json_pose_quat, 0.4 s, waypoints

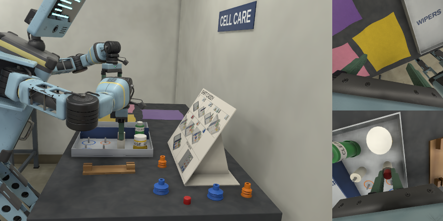R 444 -239 73, 0 0 -100, -16 -99 0, 20. L 468 268 207, 0 -1 -100, -77 -64 1, 110. Base. Camera 251 -1420 462, 30 93 -22, 95 -30 5
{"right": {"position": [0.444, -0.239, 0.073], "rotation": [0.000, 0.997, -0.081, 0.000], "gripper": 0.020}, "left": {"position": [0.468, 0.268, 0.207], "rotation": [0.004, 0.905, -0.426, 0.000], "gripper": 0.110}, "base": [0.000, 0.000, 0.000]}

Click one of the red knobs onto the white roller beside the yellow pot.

{"right": {"position": [0.443, -0.238, 0.063], "rotation": [0.001, 0.997, -0.081, -0.002], "gripper": 0.000}, "left": {"position": [0.469, 0.268, 0.207]}}
